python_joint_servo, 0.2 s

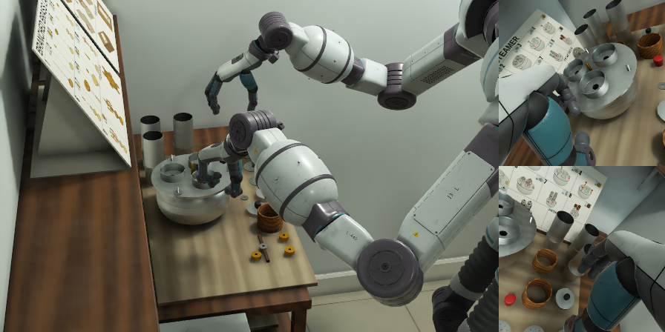R joints 41 34 -15 108 32 -88 20, 715 -291 206, -1 0 -100, 100 6 -1, 78, tips 21 9 153, 34 107 155, 9 108 155. L joints 53 34 -43 107 41 -75 17, 700 83 163, 1 1 -100, -85 52 -1, 18, tips 24 -31 133, 25 -85 135, 9 -54 93. Torso joints 539. Base. Camera 452 1608 1174, 10 -85 -52, -99 -12 1
right.servo_j([0.720, 0.595, -0.264, 1.890, 0.556, -1.537, 0.344])
right.gripper.move(0.078)
right.move_thumb(0.021, 0.009, 0.153)
right.move_index(0.034, 0.107, 0.155)
right.move_middle(0.009, 0.108, 0.155)
left.servo_j([0.921, 0.587, -0.749, 1.862, 0.722, -1.307, 0.288])
left.gripper.move(0.018)
left.move_thumb(0.024, -0.031, 0.133)
left.move_index(0.025, -0.085, 0.135)
left.move_middle(0.009, -0.054, 0.093)
torso.move(0.539)
base.move(0.000, 0.000, 0.000)

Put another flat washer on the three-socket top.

right.servo_j([0.721, 0.595, -0.265, 1.890, 0.554, -1.538, 0.344])
right.move_middle(0.010, 0.108, 0.155)
left.servo_j([0.837, 0.678, -0.735, 1.986, 0.789, -1.278, 0.238])
left.move_middle(0.009, -0.054, 0.092)
